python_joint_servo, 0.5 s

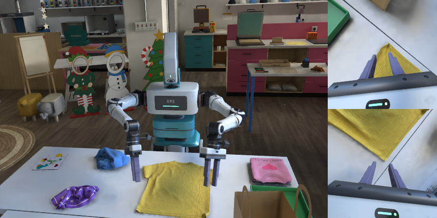R joints 100 14 -102 54 -86 64 100, 704 -95 890, 41 13 -90, 78 47 42, 44. L joints 87 32 -74 60 -107 77 -109, 705 260 889, 42 -7 -90, 63 -70 35, 42. Torso joints 255. Base. Camera 1919 276 1725, -92 -17 -35, -16 99 -4
right.servo_j([1.747, 0.250, -1.784, 0.937, -1.496, 1.123, 1.751])
right.gripper.move(0.044)
left.servo_j([1.510, 0.562, -1.285, 1.039, -1.868, 1.337, -1.906])
left.gripper.move(0.042)
torso.move(0.255)
base.move(0.000, 0.000, 0.000)

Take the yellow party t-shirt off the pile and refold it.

right.servo_j([1.804, 0.304, -1.820, 1.074, -1.446, 1.208, 1.580])
left.servo_j([1.514, 0.623, -1.270, 1.169, -1.856, 1.471, -1.484])
